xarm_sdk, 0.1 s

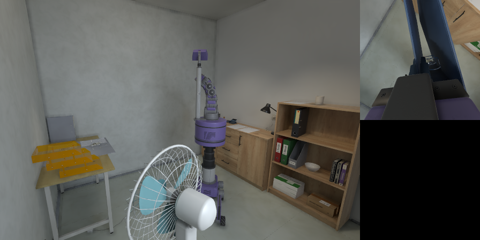R 479 17 313, 39 -7 -92, -1 -100 7, 7. Base. Camera -1933 -41 671, 96 19 -22, 19 -98 0
arm.set_servo_cartesian([478.9, 17.5, 312.9, 175.8, -22.9, 0.8])
arm.set_gripper_position(65)
base.move(0.0, 0.0, 0.0)

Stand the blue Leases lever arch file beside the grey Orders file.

arm.set_servo_cartesian([478.8, 22.7, 314.4, 175.4, -23.5, 1.2])
arm.set_gripper_position(2)
base.move(18.9, 29.9, 3.9)
